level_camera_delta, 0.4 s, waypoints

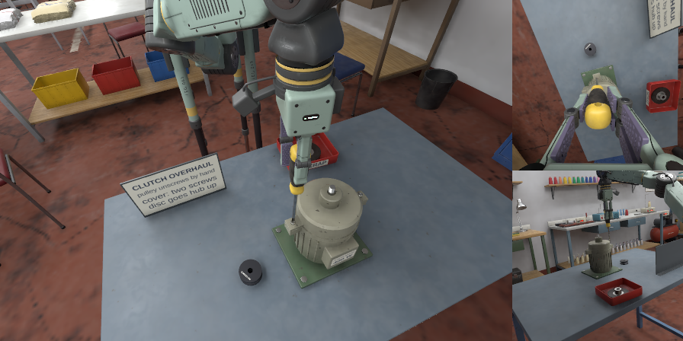R 44 294 277, 0 100 0, -12 0 99, 31. Base. Camera 628, -6 74 67, 100 8 0

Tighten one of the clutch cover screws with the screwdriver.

R497499501500393500491 B500500500
